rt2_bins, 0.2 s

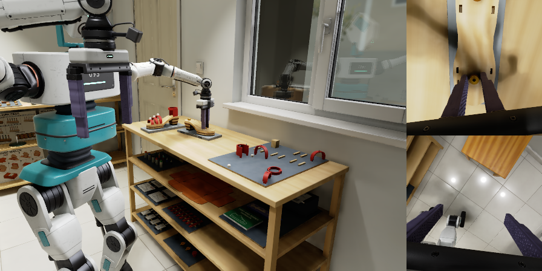R 458 -277 319, 0 0 -100, 0 -100 0, 128. L 257 733 65, 0 0 -100, 16 99 0, 26. Base. Camera 911 -739 472, -40 88 -28, 91 42 1

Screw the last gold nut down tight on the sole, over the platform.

0 128 128 128 128 128 128 0 128 128 128 128 128 154 254 128 128 128
